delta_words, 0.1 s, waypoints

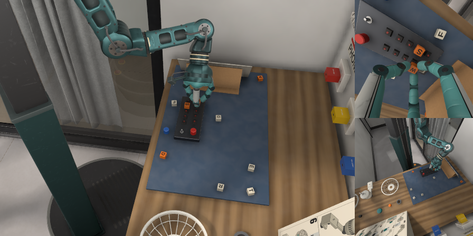R 63 868 850, 2 100 -1, 16 0 99, 17, tips 0 -17 152, 15 8 152, -15 9 152. Base. Camera 932, -1 75 66, 100 1 0

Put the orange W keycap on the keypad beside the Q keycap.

R left 2 down 3 tipaway 0 close 15t500505498i492495496m509495495 B500500500
